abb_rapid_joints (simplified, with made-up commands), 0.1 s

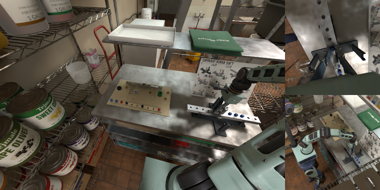R joints 55 41 39 99 -32 51 -92, 488 -226 98, 0 0 -100, 100 0 0, 18. Torso joints 424. Base. Camera -4 154 678, 65 16 -75, 24 -97 0
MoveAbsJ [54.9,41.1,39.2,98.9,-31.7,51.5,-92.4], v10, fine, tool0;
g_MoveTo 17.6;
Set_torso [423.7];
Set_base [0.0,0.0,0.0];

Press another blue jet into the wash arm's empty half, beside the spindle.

MoveAbsJ [54.8,41.4,39.0,98.9,-31.9,51.2,-92.2], v20, fine, tool0;
g_MoveTo 0.0;
